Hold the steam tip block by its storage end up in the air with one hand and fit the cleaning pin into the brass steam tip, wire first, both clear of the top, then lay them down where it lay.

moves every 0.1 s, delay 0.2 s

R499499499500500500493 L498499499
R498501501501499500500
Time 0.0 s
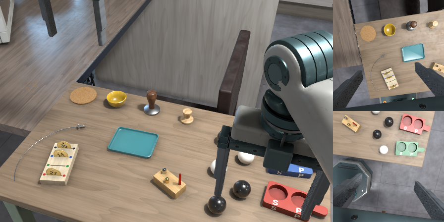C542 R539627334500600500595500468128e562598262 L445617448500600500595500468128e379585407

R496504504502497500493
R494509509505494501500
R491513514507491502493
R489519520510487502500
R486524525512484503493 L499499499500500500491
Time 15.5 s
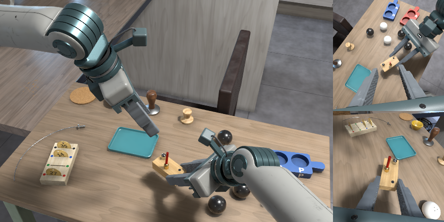C542 R507682387450571550570500572039e565615274 L491633388541590515534501406051e385589406

R499521499
R499514499
R499510499
R499505499
hold
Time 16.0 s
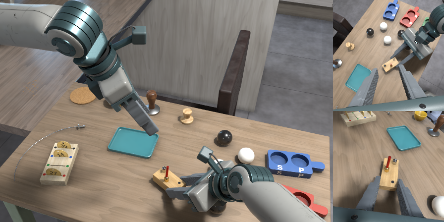C542 R507690387450571550570500571039e565617276 L491633388541590515534501406051e385588406

hold
R499499499500500500518
hold
hold
R499499500
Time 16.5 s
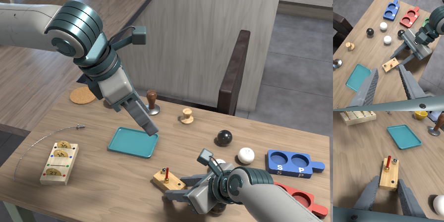C542 R507691387449570550570500571057e565617276 L491633388541590515534501406051e385588406

R499498499500500499506
R501496497
R503491494500500500504
R508483490500500500500
R512474486500500500504
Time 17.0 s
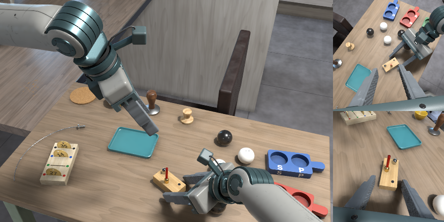C542 R507689386450571550570500571067e565617275 L491633388541590515534501406051e385588406

R513465486
R512460487500500500504
R509461489
R507466491500500500504 L498499500
R504475494
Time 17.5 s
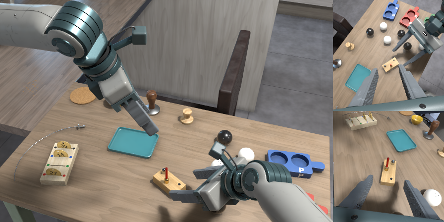C542 R513676381450571550570500571079e564617266 L491633388541590515534501406051e385588406

R502483496
R500490498
hold
hold
hold
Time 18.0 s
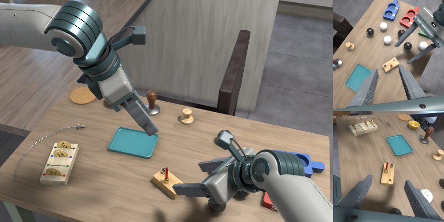C542 R514670380450571550570500571079e564616263 L491633388541590515534501406051e385588406

hold
hold
hold
hold
hold
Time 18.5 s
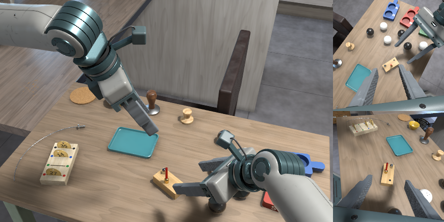C542 R514670380450570550570500571079e564616263 L491633388541590515534501406051e385588406

hold
hold
hold
hold
hold
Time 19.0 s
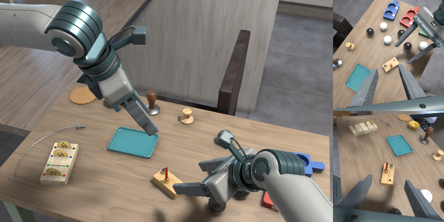C542 R514670380450570550570500571079e564616263 L491633388541590515534501406051e385588406

done
